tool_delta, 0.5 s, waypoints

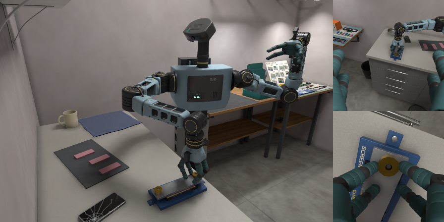R 98 519 683, 0 100 0, 75 0 -66, 24, tips 18 -20 132, 19 20 131, -19 20 131, -19 -20 131. L 530 110 1000, -68 29 -67, -71 -4 70, 112, tips 19 66 131, 19 -66 131, -19 -66 131, -19 66 131. Base. Camera 1440, 0 35 94, 100 1 0

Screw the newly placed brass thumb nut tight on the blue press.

R505488500500500578480t500528486i500460477m500462478r500538479 L500500500500500500500 B500500500
